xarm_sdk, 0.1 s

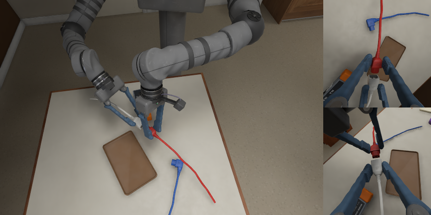R 656 -42 161, 38 66 -65, 87 -50 0, 26. L 694 31 162, 32 2 -95, 83 -48 27, 27. Camera 952 126 763, -51 -12 -85, -17 98 -3
right.set_servo_cartesian([655.6, -41.5, 160.8, 179.8, -49.8, 60.3])
right.set_gripper_position(177)
left.set_servo_cartesian([693.9, 30.9, 162.3, 164.0, -9.7, 62.7])
left.set_gripper_position(186)

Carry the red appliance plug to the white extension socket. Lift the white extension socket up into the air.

right.set_servo_cartesian([655.6, -41.6, 160.9, 179.8, -49.8, 60.3])
right.set_gripper_position(7)
left.set_servo_cartesian([687.8, 22.8, 161.2, 161.3, -9.5, 63.1])
left.set_gripper_position(9)
